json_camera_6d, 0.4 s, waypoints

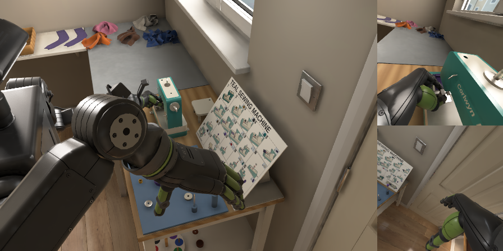R 11 119 509, 1 76 64, 96 -20 22, 96, tips 15 -12 123, 21 106 124, 4 106 125, -13 107 122, -28 104 102. L -117 -99 1437, 77 31 56, 33 56 -76, 3, tips 15 -34 124, 16 -59 125, 7 -45 63, -10 -43 56, -22 -42 51. Base. Camera 930, -1 -77 -64
{"right": {"position": [0.011, 0.119, 0.509], "rotation": [-0.295, -0.613, 0.733, 0.956, -0.198, 0.218], "gripper": 0.096, "thumb": [0.015, -0.012, 0.123], "index": [0.021, 0.106, 0.124], "middle": [0.004, 0.106, 0.125], "ring": [-0.013, 0.107, 0.122], "little": [-0.028, 0.104, 0.102]}, "left": {"position": [-0.117, -0.099, 1.437], "rotation": [0.552, -0.767, -0.327, 0.332, 0.562, -0.758], "gripper": 0.003, "thumb": [0.015, -0.034, 0.124], "index": [0.016, -0.059, 0.125], "middle": [0.007, -0.045, 0.063], "ring": [-0.010, -0.043, 0.056], "little": [-0.022, -0.042, 0.051]}, "base": [0.000, 0.000, 0.000]}

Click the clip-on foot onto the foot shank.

{"right": {"position": [0.011, 0.119, 0.509], "rotation": [-0.294, -0.613, 0.733, 0.956, -0.198, 0.218], "gripper": 0.096, "thumb": [0.015, -0.012, 0.123], "index": [0.021, 0.106, 0.124], "middle": [0.004, 0.106, 0.125], "ring": [-0.013, 0.107, 0.122], "little": [-0.028, 0.104, 0.102]}, "left": {"position": [-0.111, -0.100, 1.440], "rotation": [0.551, -0.767, -0.328, 0.332, 0.562, -0.758], "gripper": 0.000, "thumb": [0.018, -0.054, 0.117], "index": [0.019, -0.039, 0.117], "middle": [0.006, -0.045, 0.064], "ring": [-0.010, -0.043, 0.056], "little": [-0.021, -0.041, 0.051]}, "base": [0.000, 0.000, 0.000]}
